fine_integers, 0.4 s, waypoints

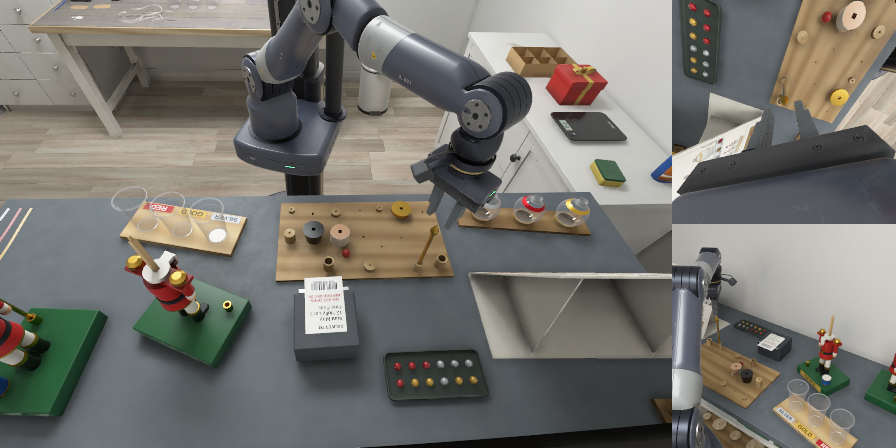R 424 486 210, 0 0 -100, -58 -81 0, 32. Base. Camera 839 378 667, -59 -13 -79, -25 97 3
42357,48599,21042,29865,-9637,58,3201,0,0,0

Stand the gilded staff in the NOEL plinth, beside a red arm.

42336,48624,15936,29856,-9634,56,2801,2,1,0
